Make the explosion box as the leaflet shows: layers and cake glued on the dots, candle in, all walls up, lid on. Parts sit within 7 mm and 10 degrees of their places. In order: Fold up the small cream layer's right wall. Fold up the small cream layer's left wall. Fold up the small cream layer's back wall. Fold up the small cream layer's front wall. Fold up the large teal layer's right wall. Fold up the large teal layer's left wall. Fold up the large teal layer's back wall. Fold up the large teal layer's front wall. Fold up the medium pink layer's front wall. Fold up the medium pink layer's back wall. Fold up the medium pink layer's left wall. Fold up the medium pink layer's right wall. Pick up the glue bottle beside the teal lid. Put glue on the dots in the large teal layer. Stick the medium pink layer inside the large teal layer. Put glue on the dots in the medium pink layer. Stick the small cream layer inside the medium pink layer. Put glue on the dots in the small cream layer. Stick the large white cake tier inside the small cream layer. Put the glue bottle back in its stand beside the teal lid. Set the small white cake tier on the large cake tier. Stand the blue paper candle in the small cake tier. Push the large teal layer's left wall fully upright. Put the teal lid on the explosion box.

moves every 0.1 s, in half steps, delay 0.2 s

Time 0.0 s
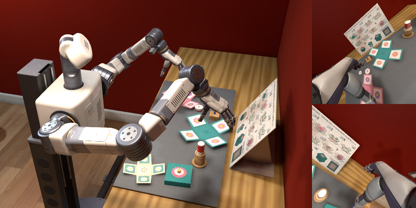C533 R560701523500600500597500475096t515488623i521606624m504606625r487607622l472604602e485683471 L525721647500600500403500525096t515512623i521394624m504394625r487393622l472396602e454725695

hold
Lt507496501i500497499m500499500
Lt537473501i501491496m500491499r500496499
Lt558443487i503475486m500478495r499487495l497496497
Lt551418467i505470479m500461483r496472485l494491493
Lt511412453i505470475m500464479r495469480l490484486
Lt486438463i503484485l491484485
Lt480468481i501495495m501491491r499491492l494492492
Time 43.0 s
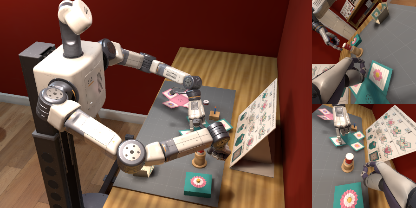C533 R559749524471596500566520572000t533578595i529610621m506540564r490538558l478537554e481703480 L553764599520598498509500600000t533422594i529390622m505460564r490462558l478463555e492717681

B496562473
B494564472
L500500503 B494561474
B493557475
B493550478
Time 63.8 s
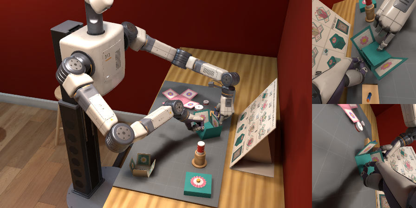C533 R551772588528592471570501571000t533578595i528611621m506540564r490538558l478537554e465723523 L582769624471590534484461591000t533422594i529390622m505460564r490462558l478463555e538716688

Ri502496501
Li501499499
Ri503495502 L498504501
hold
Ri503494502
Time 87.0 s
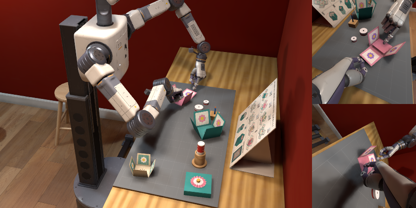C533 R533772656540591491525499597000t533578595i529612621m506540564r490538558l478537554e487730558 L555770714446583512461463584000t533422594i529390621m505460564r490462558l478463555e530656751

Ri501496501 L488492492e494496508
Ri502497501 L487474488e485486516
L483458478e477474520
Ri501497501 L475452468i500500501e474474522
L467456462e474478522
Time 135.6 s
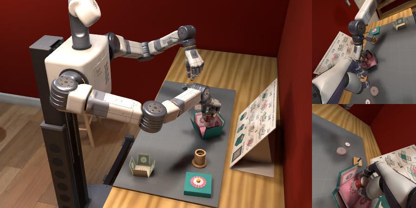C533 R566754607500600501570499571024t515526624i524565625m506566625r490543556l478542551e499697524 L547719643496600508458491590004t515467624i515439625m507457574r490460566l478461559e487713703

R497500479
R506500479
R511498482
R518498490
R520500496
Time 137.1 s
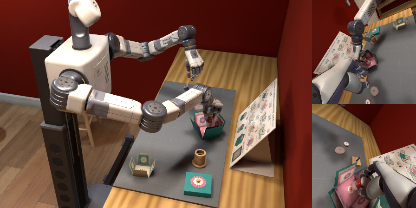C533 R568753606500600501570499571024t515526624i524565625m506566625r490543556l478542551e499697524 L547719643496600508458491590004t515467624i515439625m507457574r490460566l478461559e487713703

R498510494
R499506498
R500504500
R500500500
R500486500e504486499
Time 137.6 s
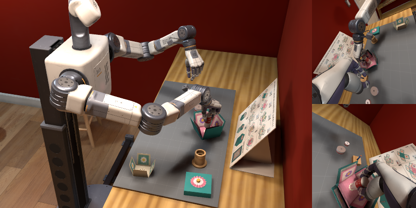C533 R567754604500600501570499571024t515526624i524565625m506566625r490543556l478542551e499698523 L547719643496600508458491590004t515467624i515439625m507457574r490460566l478461559e487713703

R500470500e507474496
R500454500e508462491
R500448500e509464495
R500462500
hold
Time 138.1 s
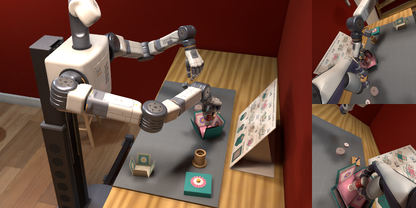C533 R567748604500600501570499571024t515526624i524565625m506566625r490543556l478542551e500692521 L547719643496600508458491590004t515467624i515439625m507457574r490460566l478461559e487713703

R500498500
hold
hold
R500468500 L486506472500502500500t500504500i500496500
R499438496 L471514443500506500500
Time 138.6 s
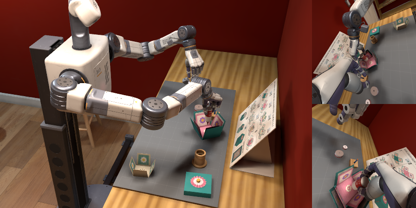C533 R567744604500600501570499571024t515526624i524565625m506566625r490543556l478542551e500690521 L547719643496600508458491590004t515467624i515439625m507457574r490460566l478461559e487713703

R492438472 L459520416500510500500
R483464443t502511498i499493498 L453522406500510500500
R476482415e485488415 L452522402500510500500
R472488400e474488400 L452522399500510500500
R469492394 L452524399500508500500
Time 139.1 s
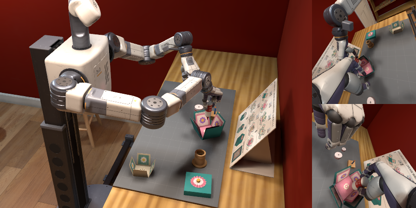C533 R565734597500600501570499571024t516526624i524565625m506565625r490543556l478542551e499685510 L538724626497600508463491593010t515471624i516435625m507457574r490460566l478461559e491719696

R468494396498500501500 L452524402500508500500
R469494394 L453524403498510501500e526536430
R468496393 L452524402498510501500e525538422
R468498393 L452524402500510500500
R468498393 L450524400500508500500
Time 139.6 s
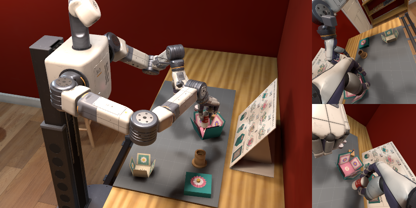C533 R557732570501600500570499571024t516526624i524565625m506565625r490543556l478542551e488685485 L526730600497600509471491595010t515471624i516435625m507457574r490460566l478461559e499728679

R468498393e439494426 L450524400499508498500
R469500394 L452524402499510498500
R469498394 L453524403500510500500
R468500393 L452524402498510501500
R468500393t500511498 L452526402498510501500
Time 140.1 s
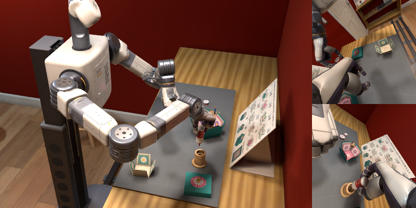C533 R548731542500600500570499571024t516526624i524565625m506565625r490543556l478542551e471685466 L513736575498600509479491597010t515471624i516435625m507457574r490460566l478461559e504735657

R469502394e427496452 L452526402499508498500
R469502394e429494458 L452526402499508498500e509492428
R469502394e429494464 L452526402498510501500e527472437
R468502393 L453528403498510501500e519476430
R469506394 L453528403500508500500e497492420
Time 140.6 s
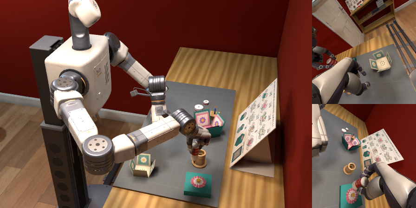C533 R540732515500600500570499571024t515526625i524565625m506565625r490543556l478542551e452684454 L501743549499600509487491599010t515471624i516435625m507457574r490460566l478461559e506734637

R468508393 L452528402499508498500
R469508397 L453528406497508500500
R475512413 L460530421498510501500e496486440
R482516436 L471528443498508501500e514470461
R491512465 L487518469e516474481
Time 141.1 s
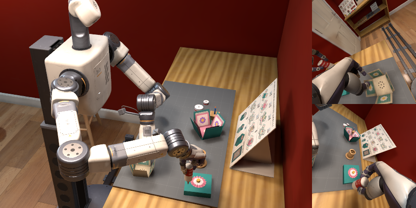C533 R532734488500600501570499571024t515526625i524565625m506565625r490543556l478542551e437684449 L488750525499600509495491599010t515471624i516435625m507457575r490460566l478461559e504732617

R498504489 L496506490497502500500
hold
hold
R500500500
L501510504e505498506
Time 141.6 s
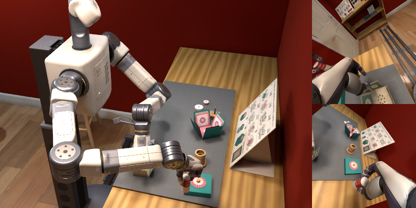C533 R530735482500600500570500571024t515526625i524565625m506565625r490543556l478542551e435684448 L486753519500600509499491600010t515471624i516435625m507457574r490460566l478461559e506729614

L504530510501498502500e513494518
L505542515e513496524
L505542515
L501534513t500495500i500505500
L499526508
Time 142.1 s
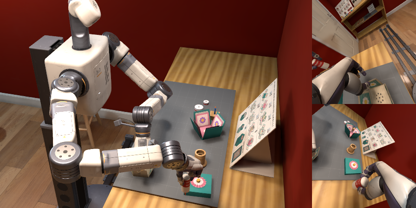C533 R530735482500600500570500571024t515526625i524565625m506565625r490543556l478542551e435684448 L486759521499600509498491600010t515471624i516435625m507457574r490460566l478461559e508728618

L498516504t500495500i500505500
Lt500496500i501505500
L500502500t500496500i501505500
Lt500496500i501505500
Lt499496500i500505500
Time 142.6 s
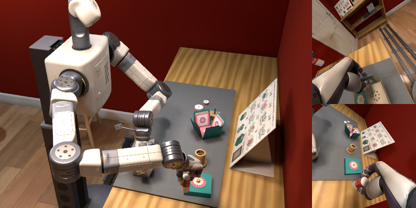C533 R530735482500600500570500571024t515526625i524565625m506565625r490543556l478542551e435684448 L486764522499600509498491600001t515465624i516442626m507457574r490460566l478461559e507730620

Lt499496500i500505500
Lt500496500
L500498500t501499499
L501490502t501495498i501507498m500500498r500500499l501500499
L501478502t501490496i502511496m500500497r500500497l501500497
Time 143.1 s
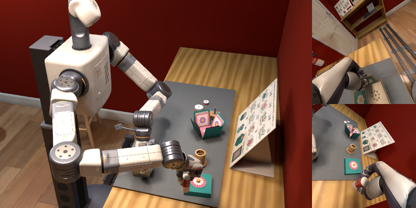C533 R530735482500600500570500571024t515526625i524565625m506565625r490543556l478542551e435684448 L486764522499600509498491600000t515461625i516447626m507457574r490460566l478461559e507730620

L503456503500496500500m500500497
Rt501512497i499494499m501496499 L509436508500492500500t501489496m500500497r500500497
L524422519500490500500m500500497r500500497l501500498
L540420534500490500500m500500497l501499498
L555426548500490500500t501490497i502510496m500500497r500500497l500500498
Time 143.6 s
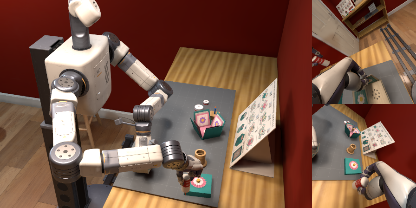C533 R530735482500600500570500571024t515526625i524565625m507566625r490543556l478542551e435684448 L488754523499600509494491599000t515460624i517448626m507456571r490460562l479461556e510726620

L565440557500490500500m500500497r500500497l500500498
L573456563502490499500
L576466566502490499500m500500497r500499498l500499498
L580474568501490502500
L580480568501490502500
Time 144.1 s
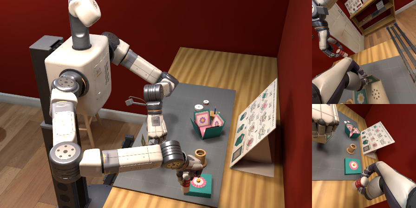C533 R530735482500600500570500571024t515526625i524565626m507566626r490543556l478542551e435684448 L503738537499600508485492599000t515460624i517448626m507456566r490460559l479460553e517719633

L582486570502490499500m500499498r500499499l500499499
L582490570502490499500
L583494571500490500500
L583496571500488500500r499499499
L580498571500488500500
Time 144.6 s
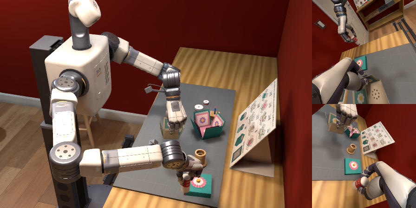C533 R530735482500600500570500571024t515526625i524565626m507566626r490543556l478542551e435684448 L524733555498600509476491597000t515460624i518448626m507455563r490459557l478459552e519716651

Rt502511497 L582500570502490499500
L582504570502490499500
L582506570500490500500
L580508571500490500500
L580508571500490500500
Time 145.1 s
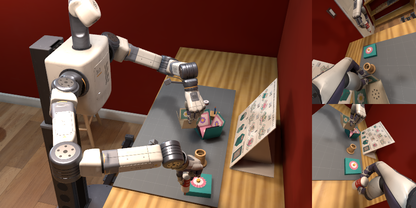C533 R530735482500600500570500571024t516526624i524565626m507566626r490543556l478542551e435684448 L545733573497600509467491594000t515460624i518448626m507455563r490458556l478458551e517713666

L583512571502490499500
L579516567502490499500e494486529
L564520556499490498500t502490497r500499499
L548520543500490500500
L525514523
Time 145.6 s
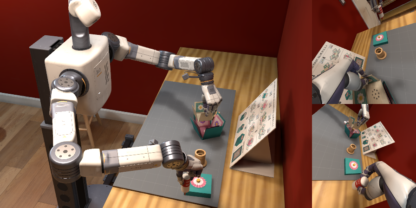C533 R530735482500600500570500571024t516526624i524566626m507566626r490543556l478542551e435684448 L566737590496600508459491591000t515460624i518448626m507455563r490458556l478458551e515710674

L509506508502496499500
hold
L500500500
L500500500
L500518503499498498500
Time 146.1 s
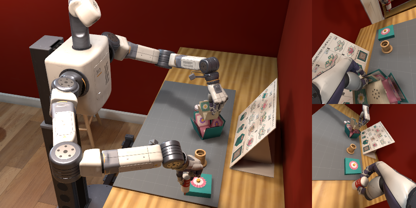C533 R530735482500600500570500571024t516526624i524566626m507566626r490543556l478542551e435684448 L571739594496600508455491589000t515459624i518448626m507455563r490457556l478458551e515710674

L497552505499494496500
L495574507500492497500
L497574505
L500562503
L500548500
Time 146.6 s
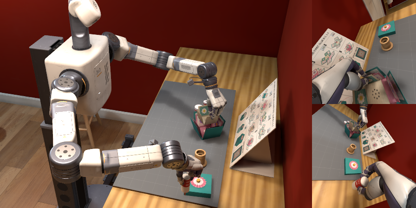C533 R530735482500600500570500571024t516526624i524566626m507566626r490543556l478542551e435684448 L570750596498600508451492587000t515459624i518448626m507455563r490457556l478458551e511715676

L500534497
L501524492
L502518490
L504518489
L502514493
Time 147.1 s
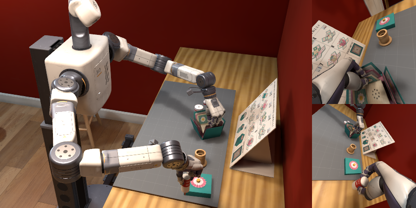C533 R530735482500600500570500571024t516526624i524566626m507566626r490543556l478542551e435684448 L570760595498600508452492587000t515459624i518448626m507455563r490457556l478458551e509719675

hold
hold
hold
L503504500
L504508502502500499500t502493497i500508497
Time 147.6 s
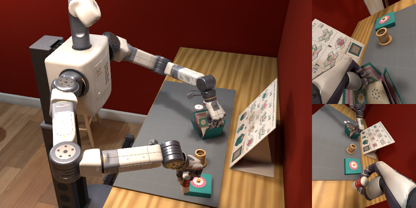C533 R530735482500600500570500571024t516526624i524566626m507566626r490543556l478542551e435684448 L571762594498600508452492587000t515459624i518448626m507455563r490457556l478458551e509719674

L503508503t501497499i500503499
Lt500501500i500499500
L500502506t500503500i501497500
L498500504t500505500i500495500
Lt500508500i499492500m500501505r500502504l500501502
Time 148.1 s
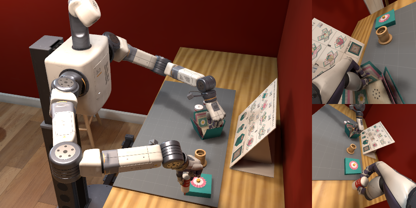C533 R530735482500600500570500571024t516526624i524566626m507566626r490543556l478542551e435684448 L571763594498600509451492587000t515461624i517446626m507455563r490457556l478458551e509720674

Lt500505500m500501507r500501504l501502505
L500500500i499496500m500501504r500502507l500501504
Li499499500m500502504
Lm500501504r500500503l500500502
Lr500500502
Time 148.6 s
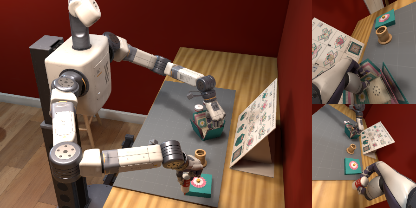C533 R530735482500600500570500571024t516526624i524566626m507566626r490543556l478542551e435684448 L571763595498600509451492587004t515467624i516439626m507457569r490460562l478460556e509720674

Lr500500502
R505498515 L499490498m499499502r500500502l500500502
R513494542 L500472497r500500502
R522490571 L502458496
R529490591 L502456496
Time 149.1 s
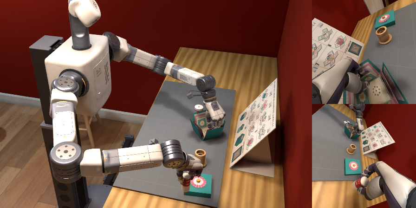C533 R531735485500600500570500571024t516526624i524566626m507566626r490543556l478542551e437684449 L571761594498600509451492587004t515468624i516439626m506457573r490459565l478460558e510719674

R533488599e554496517 L497466503499500498500t499512500i499488500l501501501
R533488602 L489480515497500500500t499522500i499478500
R531486600 L481488527497500500500t500520500
R531488603502500499500 L476488534497500500500
R531488600 L472488535497498500500
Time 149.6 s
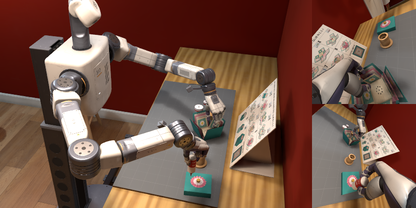C533 R539732510500600500570500571024t516526624i524566626m507566626r490543556l478542551e451684454 L569753596499600507451493587031t515485624i515420626m506457574r490460566l479461560e509717678

R531490600e568492539 L471488536497498500500
R533490599 L471488536494500500500
R534488600 L472488538
R533490602 L472490538497500500500
R531490600 L472490538497498500500
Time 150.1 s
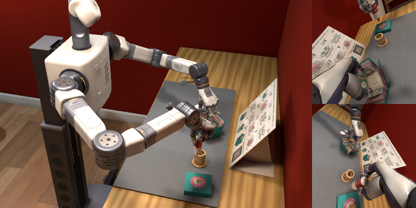C533 R548729536500600501570499571024t516526624i524566626m507566626r490543556l478542551e469684464 L562750606500600504451496587037t515490624i515417626m506457574r490460566l479461560e502714689

R531492600e562492563 L472494538497498500500e468478546
R531494600e563488570 L472494538497498500500
R529498591 L474498534497500500500
R523504575 L480506526496500501500
R515506548 L488508516497500500500
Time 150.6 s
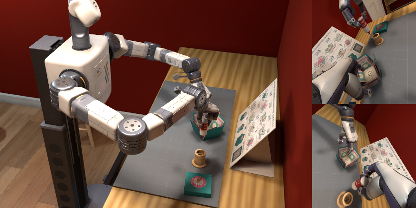C533 R556728561500600501570500571024t516526624i524566626m507566626r490543556l478542551e486682481 L555748615501600501450499586037t515490624i515417626m506457574r490460566l479461560e494709700

R507506520 L494506505
hold
R499500498
hold
B500501500
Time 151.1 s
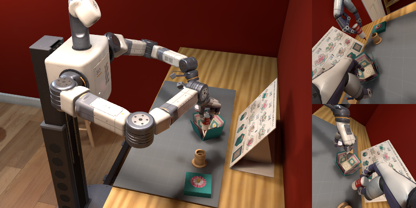C533 R558729567500600501570499571024t516526624i524566626m507566626r490543556l478542551e489683486 L553749617501600500450500586037t515490624i515417626m506457574r490460566l479461560e492709703

B500509500
B500523500
B500538500
B500549500
B500554500
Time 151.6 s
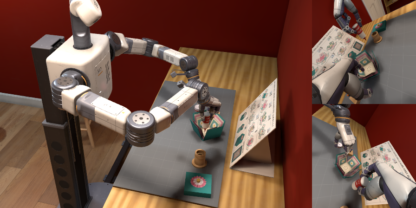C533 R560729575501600502570499571024t516526624i524566626m507566626r490543556l478542551e491683495 L555749625501600501450500586037t515490624i515417626m506457574r490460566l479461560e494709711

Ri499493498m499495498 L501500504 B500554500
B500548500
B500537500
B500521500
Rt501508498i499495498m500497499
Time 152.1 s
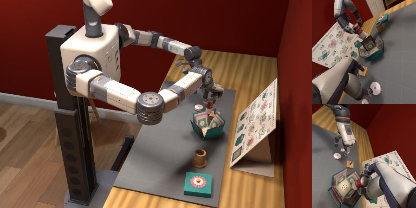C533 R567729603500600500570499571024t516526624i524565626m506566625r490543556l478542551e498683521 L562750653501600500450500586037t515490624i515417626m506457574r490460566l479461560e501708738

Rr500500501l501499501
Ri499495499
hold
hold
hold
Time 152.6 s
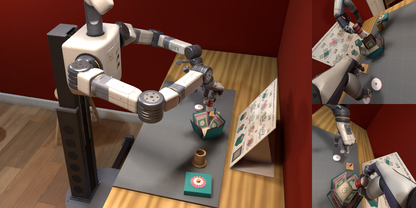C533 R567729603500600501570499571024t516526624i524566626m506566625r490543557l479541552e498683522 L562749653501600500450500586037t515490624i515417626m506457574r490460566l479461560e501708739

hold
hold
hold
hold
R507512502
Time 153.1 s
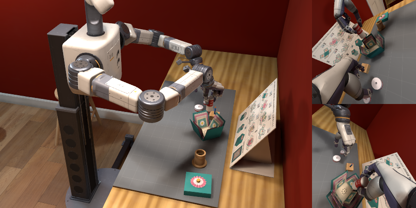C533 R567729603500600501570499571024t516526624i524565626m506566625r490543557l479541552e498683522 L562749653501600500450500586037t515490624i515417626m506457574r490460566l479461560e501708739

R511524501501500502500
R510536499
R504542499
R500560500
R501572502
